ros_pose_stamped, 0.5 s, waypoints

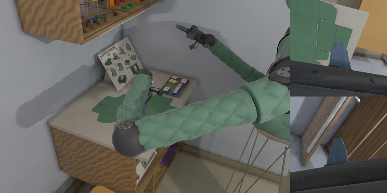R 731 -389 517, 91 21 35, -38 74 55, 0. L 689 115 207, -1 0 -100, -4 100 0, 0. Base. Camera 151 1107 1048, 39 -74 -55, -88 -48 1
right_pose: {position: {x: 0.7308, y: -0.3893, z: 0.5171}, orientation: {x: 0.113, y: 0.558, z: 0.339, w: 0.749}}
right_gripper: {position: 0.0000}
left_pose: {position: {x: 0.6886, y: 0.1153, z: 0.2065}, orientation: {x: 0.018, y: -1.000, z: -0.001, w: 0.004}}
left_gripper: {position: 0.0000}
base: {forward: 0.0000, left: 0.0000, turn_left: 0.000}

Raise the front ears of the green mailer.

right_pose: {position: {x: 0.7392, y: -0.3193, z: 0.3283}, orientation: {x: 0.152, y: 0.813, z: 0.242, w: 0.507}}
right_gripper: {position: 0.0003}
left_pose: {position: {x: 0.6691, y: 0.1133, z: 0.1257}, orientation: {x: 0.022, y: -1.000, z: 0.002, w: 0.003}}
left_gripper: {position: 0.0002}
base: {forward: -0.0002, left: -0.0001, turn_left: 0.000}
